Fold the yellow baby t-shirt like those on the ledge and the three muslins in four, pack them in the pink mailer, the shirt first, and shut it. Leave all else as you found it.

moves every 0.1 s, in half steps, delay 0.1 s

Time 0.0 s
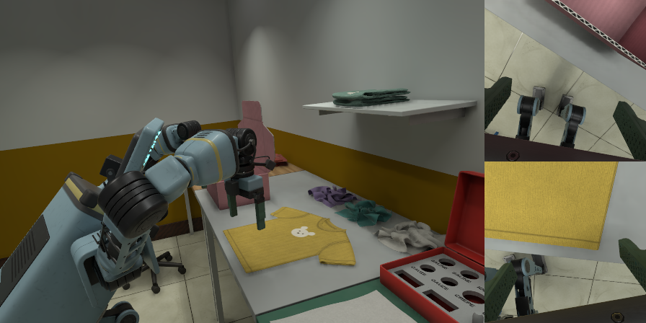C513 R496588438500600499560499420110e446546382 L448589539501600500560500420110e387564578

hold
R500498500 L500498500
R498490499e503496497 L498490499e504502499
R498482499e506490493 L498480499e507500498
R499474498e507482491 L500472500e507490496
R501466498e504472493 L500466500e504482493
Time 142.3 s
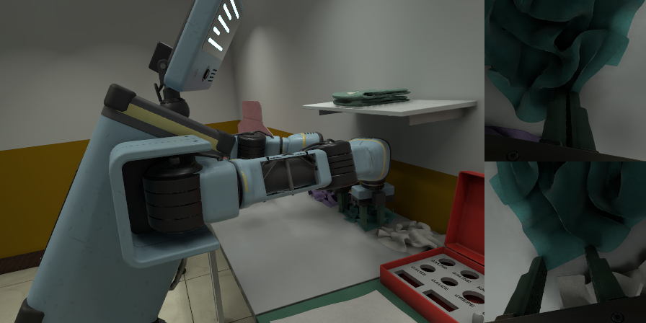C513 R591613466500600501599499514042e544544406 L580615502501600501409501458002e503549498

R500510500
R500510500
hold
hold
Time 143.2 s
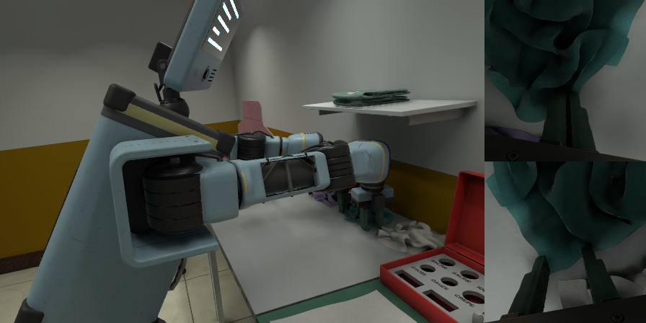C513 R590615467500600501599499514036e543545407 L580615502501600501409501458002e503549498

hold
hold
R500508500500500500495
hold
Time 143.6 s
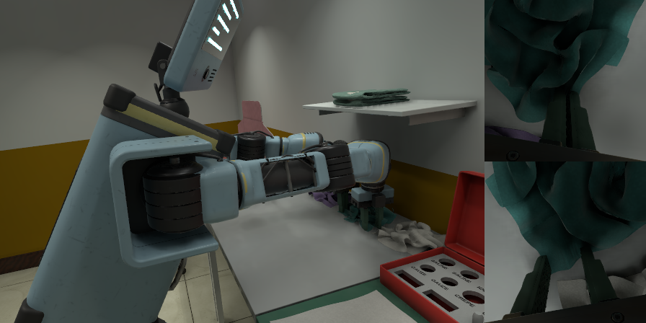C513 R591615467500600501599499514033e543545407 L580615502501600501409501458002e503549498

hold
R502508499500500500496
hold
hold
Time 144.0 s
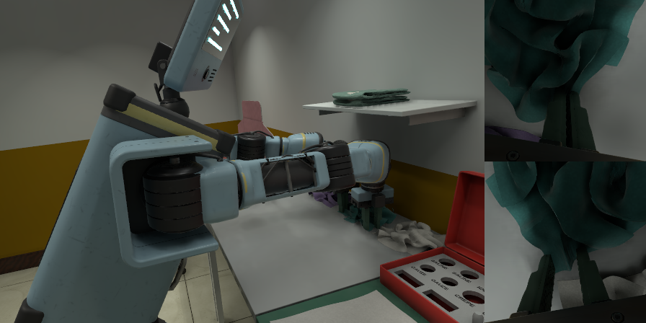C513 R591615467500600501599499514025e543545407 L580615502501600501409501458002e503549498

R500508500500500500496
hold
hold
R502508501500500500496
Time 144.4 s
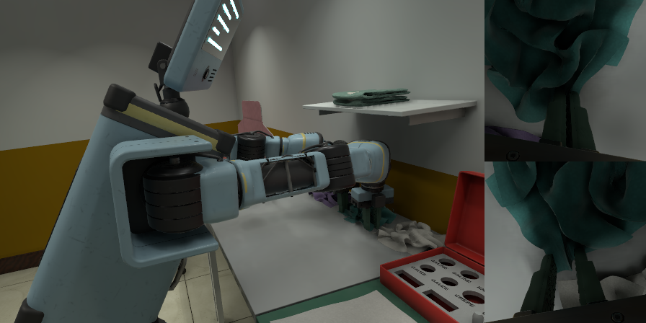C513 R591615467500600501599499514021e543545407 L580615502501600501409501458002e503549498

hold
hold
hold
R501508498500500500496
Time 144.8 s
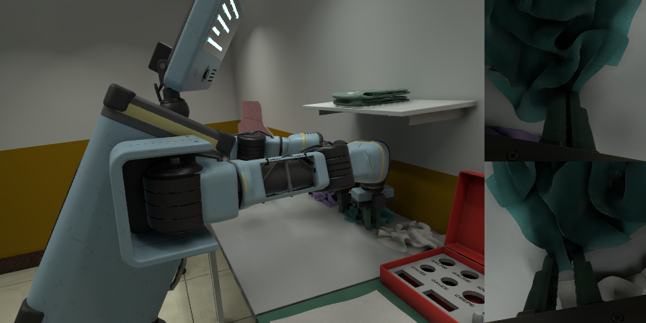C513 R591615467500600501599499514017e543546407 L580615502501600501409501458002e503549498

hold
hold
hold
R502508501500500500496
hold
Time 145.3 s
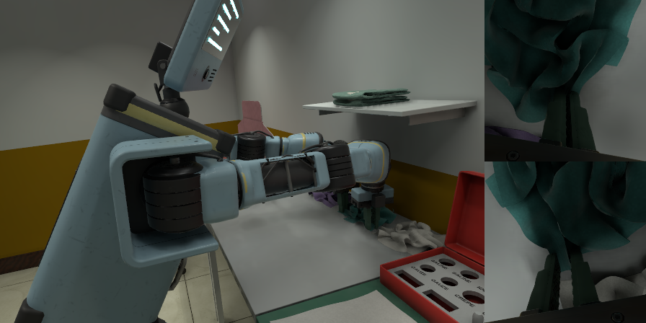C513 R591615467501600501599499514013e543545407 L580615502501600501409501458002e503549498

R500508500
hold
R501508498500500500495
hold
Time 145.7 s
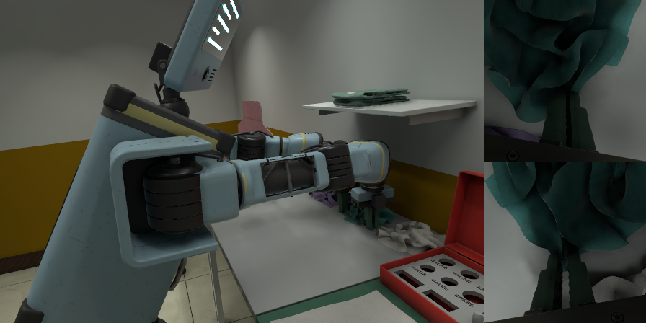C513 R591615467501600501599499514009e543545407 L580615502501600501409501458002e503549498

hold
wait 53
R500502500 L500502500
R498496501 L498496499
R497488503 L498488499
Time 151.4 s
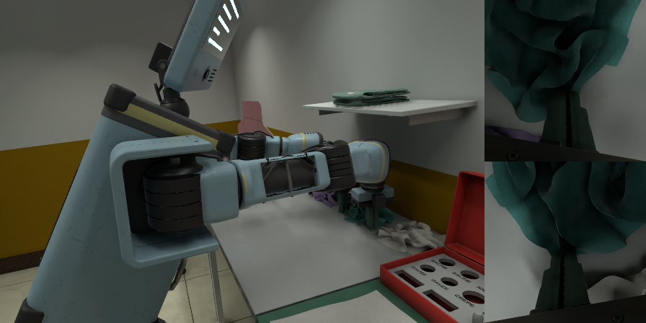C513 R591615467501600501599499514002e543545407 L580615502501600501409501458002e503549498

R498480501 L498482499
R498480501 L498482499
R498486501 L500486500
R498494501
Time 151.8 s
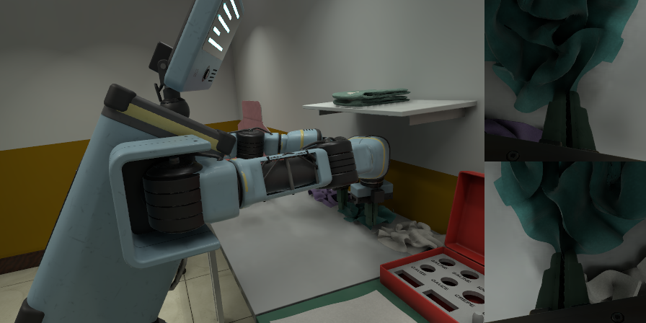C513 R590611467501600501599499514002e544543406 L580611502501600501409501458002e503546502

hold
hold
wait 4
B499501499
B497502498
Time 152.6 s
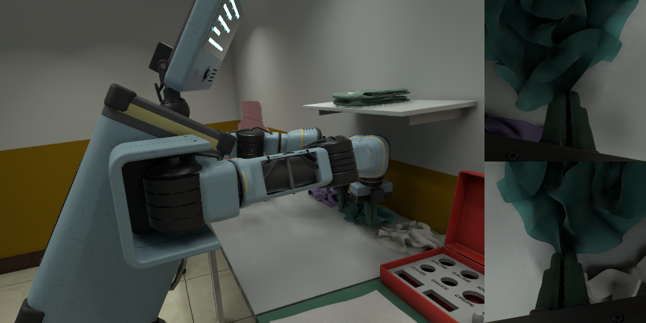C513 R590611467501600501599499514002e544543405 L580611502501600501409501458002e503546502

B496503497
L498498499 B495503496
B494504496
B493504495
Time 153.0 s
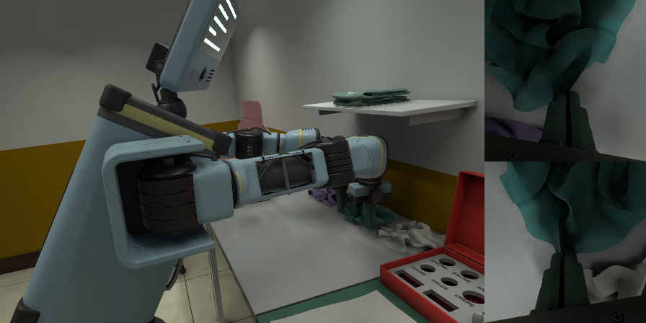C513 R588611466501600501599499513002e542543405 L578611501501600501409501459002e502546502

B493505494
B492506494
B492506494
B492506494
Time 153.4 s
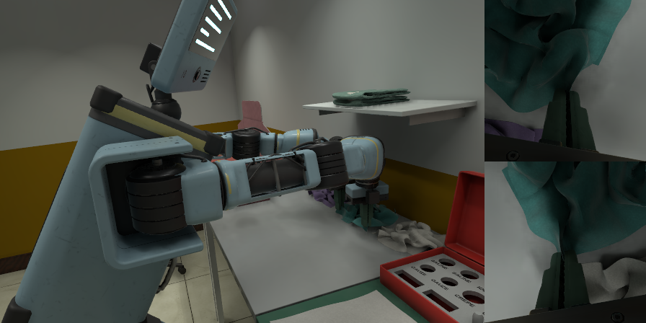C513 R585611464501600501599499512002e538543404 L576611500501600501408501460002e499546502

B491506493
B491505493
B492505494
B493505495
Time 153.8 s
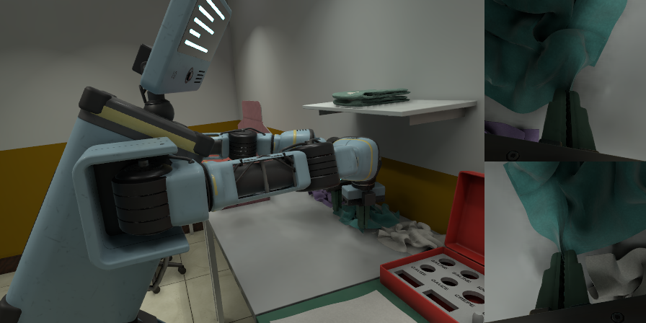C513 R582611462501600501600499510002e534543402 L573611497501600501407501462002e496546501

B494505495
B495504496
B496503497
B496502498
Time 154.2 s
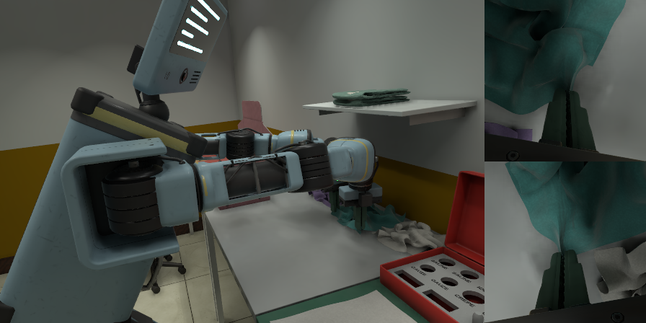C513 R579611461501600501600499508002e530543402 L571611496501600501407501464002e494546501

B497501498
B498501498
B493505495
B485511488
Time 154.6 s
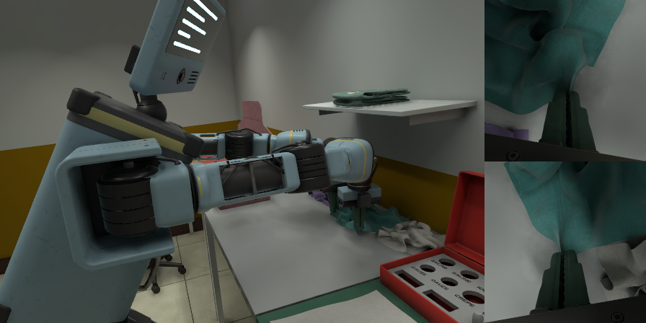C513 R578611460501600501600499508002e529543401 L570611495501600501407501464002e494546501

B480515484
B483512488
L500500500501500498500
hold
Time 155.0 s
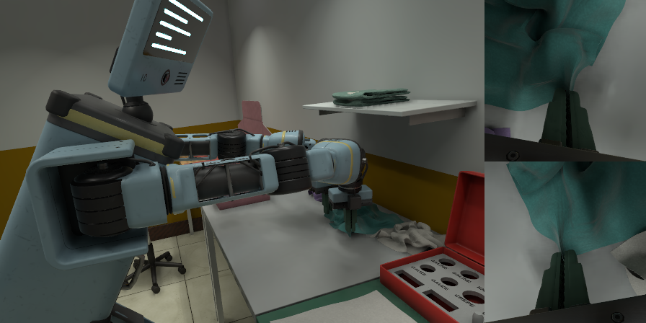C513 R570610457501600501600499504002e520543400 L564610493502600501405502467002e488546500

hold
hold
hold
hold
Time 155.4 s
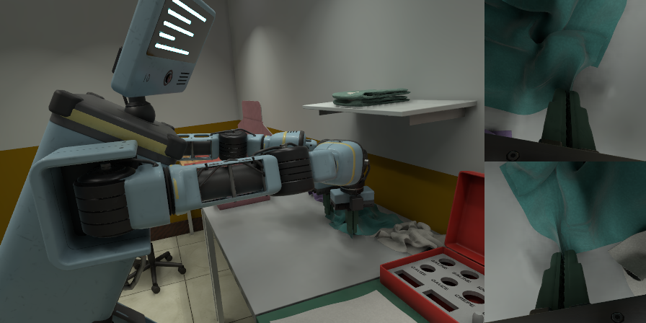C513 R571611456501600501600499504002e520543399 L565611492502600501405502467002e488546501

hold
hold
hold
R490498497500498500500 L490498497
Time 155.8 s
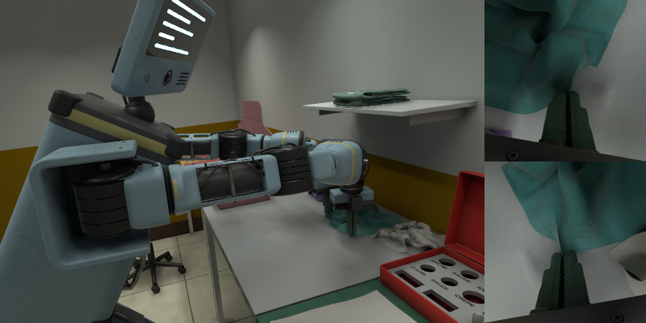C513 R571611456501600501600499504002e520543400 L565611493502600501405502467002e488546502

R481498495500494500500 L479498494
R475496491501492498500 L469496493500502500500
R470494489501490498500 L465494490
R466490486500490500500 L461492489500502500500
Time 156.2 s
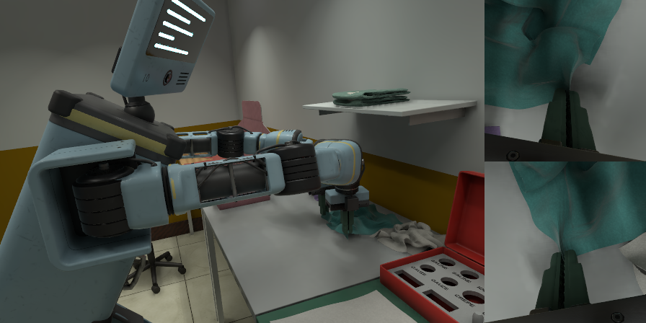C513 R567610455502600501600498509002e522540394 L560610491502600501405502468002e486544510

R463488485498488499500 L456488488
R460484487498486499500 L453484489501502498500
R456482486500486500500e506472462 L451480490e478474550
R455478483501486498500 L445478489500502500500
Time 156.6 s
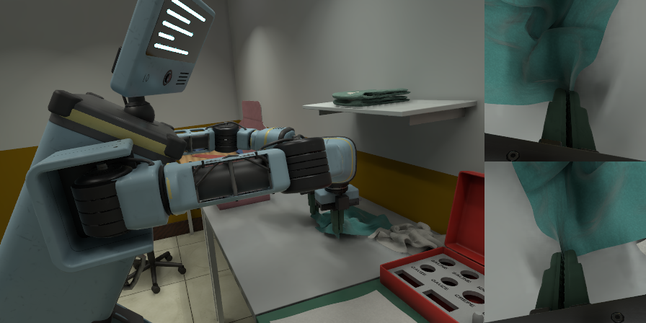C513 R559608452502600501598498518002e524536385 L551608489503600501405503469002e482541522

R451476482501486498500 L444476486500504500500
R449472482498488499500 L444472486
R449466482498490501500 L441466488499502502500
R445458481e499464466 L436458491
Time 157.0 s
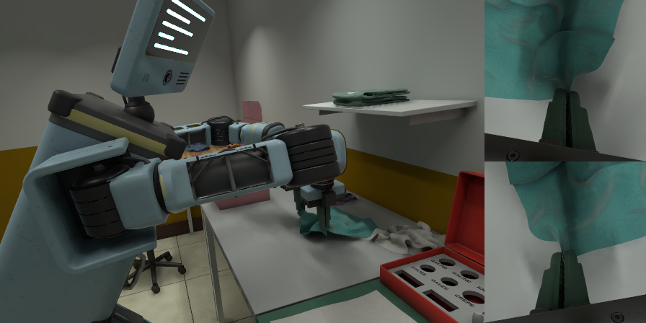C513 R549602448504600501596496527002e525530376 L539602486504600501404504471002e477536531

R444448478499498504500e495458465 L435448494499500504500e488484522
R442438476e493456465 L433438496e472462532
R442432478499500504500e493460467 L435434496499500504500e472450532
R443428480499500504500e489454472 L437428497
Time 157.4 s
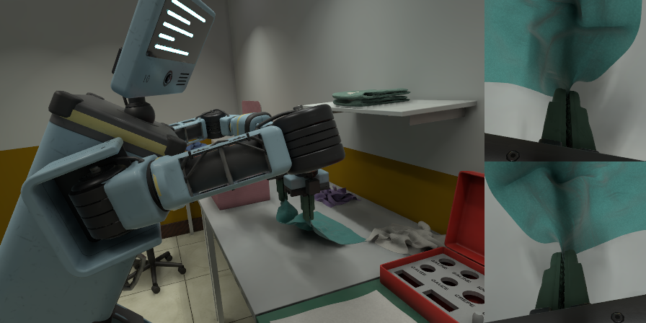C513 R537590443502600501596498529002e525522369 L525590484502600501404502471002e471531539

R447432481 L441430496
R453434483 L447434498
R457436484499500502500 L451436497
R460438487 L455438496499500502500
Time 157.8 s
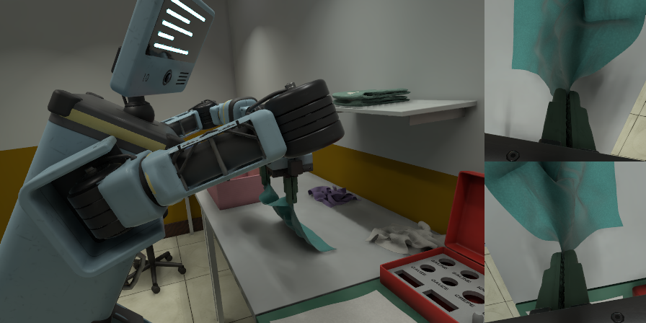C513 R526575439501600500596499529002e522513363 L512575483501600500404501471002e465522544

R462438487 L459440497
R464442488e485464487 L461442498e480466505
R466444488e484466489 L466444497
R470446489e485470494 L468446495
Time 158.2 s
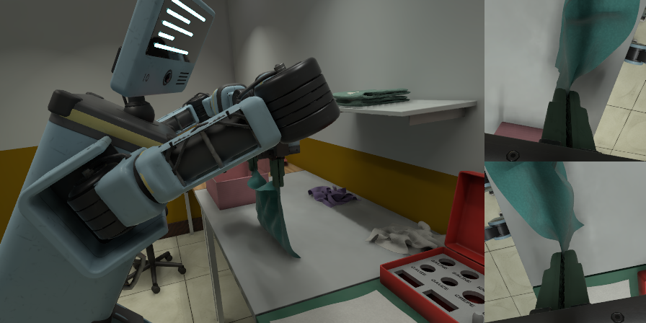C513 R518562437500600500596500529002e519505359 L503562482500600500404500471002e460515546

R474448491e486472492 L472450496
R475452491 L475452499
R477454492 L478456498
R481460493 L480460498
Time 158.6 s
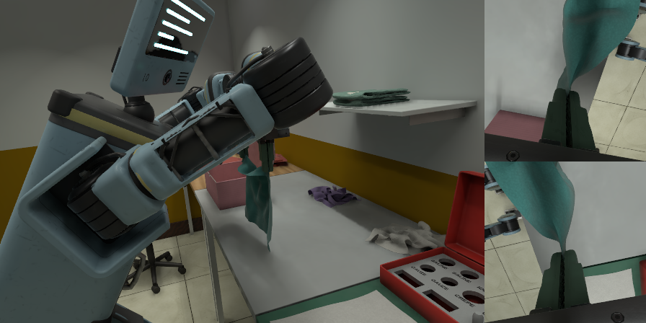C513 R512551435500600500596500529002e516499357 L497551482500600500404500471002e457509547

R485464496 L484464498
R488468497 L488468499
R490474497 L490474499
R494486498 L496484501
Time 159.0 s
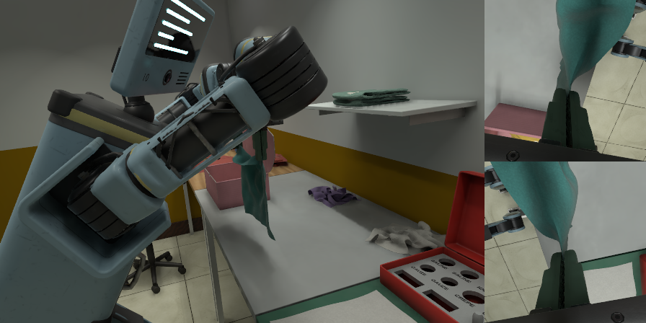C513 R509544434500600500596500528002e514496356 L494544481500600500404500471002e455506546

hold
L501500498
R500500500
hold
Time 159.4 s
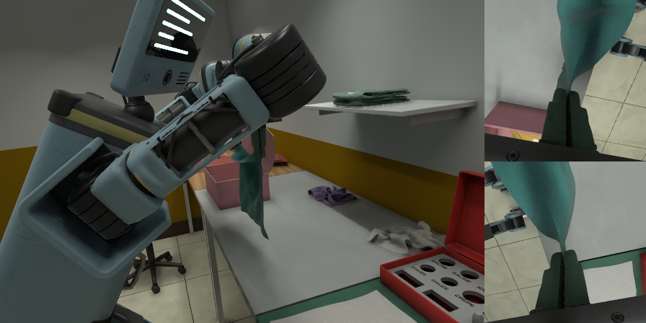C513 R508543433500600500596500528002e514495356 L494542481500600500404500471002e455505546

hold
hold
hold
hold
